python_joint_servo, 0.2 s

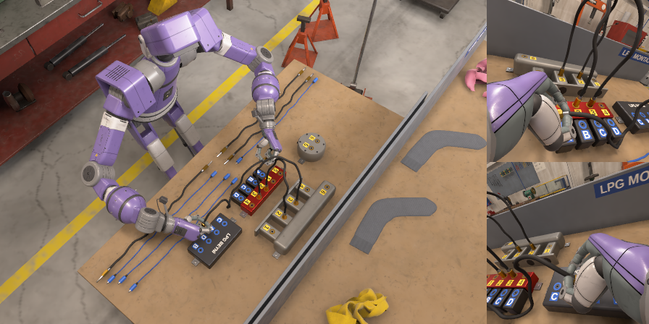R joints 36 55 -3 89 99 -55 12, 531 -313 107, 6 78 -62, 100 -8 0, 0, tips 18 37 105, 19 55 107, 6 45 63, -10 43 56. L joints 60 43 -51 111 45 -38 75, 522 17 89, 2 -80 -60, -100 -2 0, 0, tips 17 -37 106, 19 -55 108, 6 -45 62, -10 -44 55. Torso joints 444. Base. Camera 1137 -776 1639, -36 41 -84, 77 64 -3
right.servo_j([0.637, 0.955, -0.051, 1.547, 1.731, -0.966, 0.214])
right.gripper.move(0.000)
right.move_thumb(0.018, 0.037, 0.105)
right.move_index(0.019, 0.055, 0.107)
right.move_middle(0.006, 0.045, 0.063)
right.move_ring(-0.010, 0.043, 0.056)
left.servo_j([1.040, 0.748, -0.890, 1.929, 0.788, -0.658, 1.315])
left.gripper.move(0.000)
left.move_thumb(0.017, -0.037, 0.106)
left.move_index(0.019, -0.055, 0.108)
left.move_middle(0.006, -0.045, 0.062)
left.move_ring(-0.010, -0.044, 0.055)
torso.move(0.444)
base.move(0.000, 0.000, 0.000)

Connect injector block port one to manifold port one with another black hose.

right.servo_j([0.630, 0.910, -0.089, 1.683, 1.626, -0.833, 0.439])
right.move_thumb(0.022, 0.063, 0.086)
right.move_index(0.025, 0.029, 0.086)
right.move_middle(0.006, 0.044, 0.064)
right.move_ring(-0.010, 0.042, 0.056)
left.servo_j([1.082, 0.694, -0.898, 1.826, 0.885, -0.575, 1.263])
left.move_thumb(0.020, -0.058, 0.092)
left.move_index(0.023, -0.034, 0.093)
